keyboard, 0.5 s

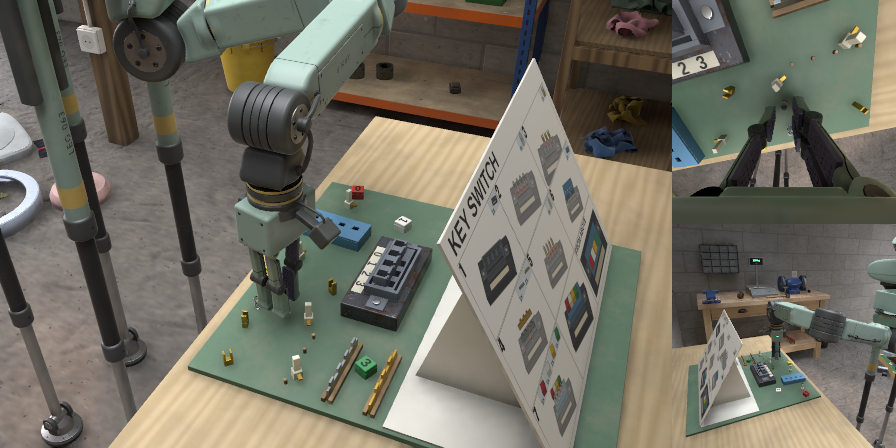R -72 597 671, 0 100 0, -61 0 -79, 21. Base. Camera 642, 0 59 81, 100 1 0

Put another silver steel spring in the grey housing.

> f6
